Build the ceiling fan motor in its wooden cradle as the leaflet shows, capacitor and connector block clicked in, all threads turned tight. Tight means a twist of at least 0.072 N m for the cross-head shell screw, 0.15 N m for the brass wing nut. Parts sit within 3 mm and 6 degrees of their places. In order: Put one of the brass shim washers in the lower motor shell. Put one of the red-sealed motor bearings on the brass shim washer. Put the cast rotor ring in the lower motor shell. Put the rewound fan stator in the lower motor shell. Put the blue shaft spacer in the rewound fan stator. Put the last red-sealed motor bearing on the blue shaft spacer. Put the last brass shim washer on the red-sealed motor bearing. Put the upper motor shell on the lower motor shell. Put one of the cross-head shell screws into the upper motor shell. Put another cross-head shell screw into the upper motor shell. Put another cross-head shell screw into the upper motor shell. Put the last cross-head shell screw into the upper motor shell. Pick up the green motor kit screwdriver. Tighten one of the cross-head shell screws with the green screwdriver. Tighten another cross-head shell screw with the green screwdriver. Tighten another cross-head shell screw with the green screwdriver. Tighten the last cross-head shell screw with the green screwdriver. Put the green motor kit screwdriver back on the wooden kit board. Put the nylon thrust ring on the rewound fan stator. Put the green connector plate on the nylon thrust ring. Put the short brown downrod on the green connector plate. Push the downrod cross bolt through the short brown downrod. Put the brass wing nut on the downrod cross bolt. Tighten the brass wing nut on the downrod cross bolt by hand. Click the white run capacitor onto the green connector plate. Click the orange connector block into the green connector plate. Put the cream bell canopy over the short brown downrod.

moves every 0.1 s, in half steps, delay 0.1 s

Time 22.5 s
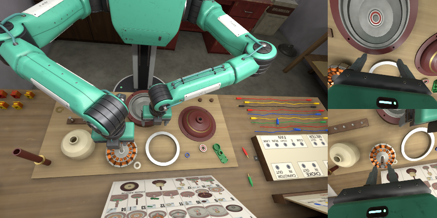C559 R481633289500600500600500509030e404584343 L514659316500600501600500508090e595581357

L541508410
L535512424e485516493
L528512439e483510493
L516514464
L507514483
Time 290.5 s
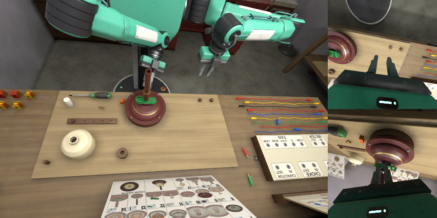C559 R499642361482565427592538510011e451556347 L563622371499600500600501509026e646578410

hold
hold
R497498502
R495500503
hold
hold
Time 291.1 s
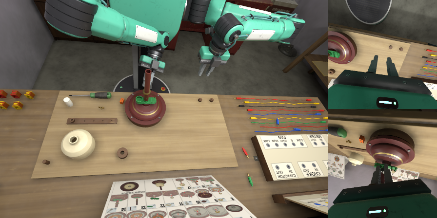C559 R498642361482565427592537510011e451557347 L562622370499600500600501509026e646578410

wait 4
R499498498
R498498494e498488504
R499496491e496482505
R499496491e496482505
R499498491e499484506
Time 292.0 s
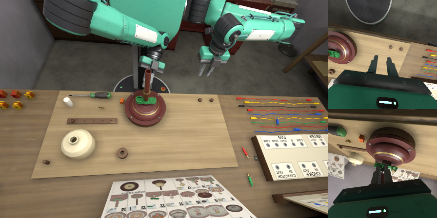C559 R498642359482565427592537510011e450554348 L562622370499600500600501509026e646578410

R499498491e500480507
R499498491500498500500e497484507
R499498491
R499500491
R500498490
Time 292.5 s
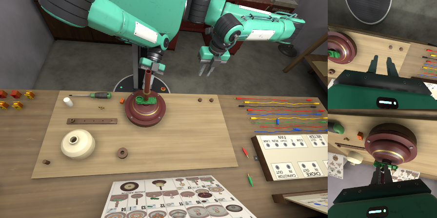C559 R499642356482565427592538511011e450551349 L562622371499600500600501509026e646578410

R500498490
R499498491
R499498491
R499498491
R500498490
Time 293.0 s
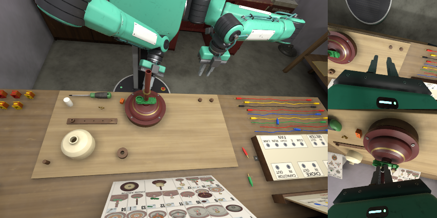C559 R499642353482565427592538511011e448550349 L562622370499600500600501509026e646578410

R500498490
R499498491
R499498491
hold
hold
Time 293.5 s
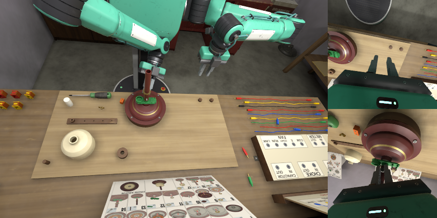C559 R499642350482565427592538511011e447550349 L562622370499600500600501509026e646578410

hold
R500500503500506500500
R500500503500512500513
hold
hold
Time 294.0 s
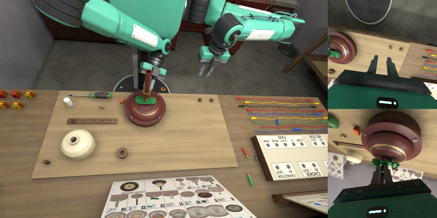C559 R500642350478565427592538506024e448551349 L562622371499600500600501509026e646578410

hold
hold
hold
hold
R504476527502508496500
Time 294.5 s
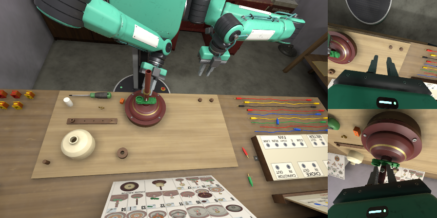C559 R500642350478565428592538506024e448551349 L562622370499600500600501509026e646578410

R503454549503518490500e507478510
R474454543506534481500e483456517
R440472523509552471492e437466505
R411498499513568464500e390500487
R399522481516574460500
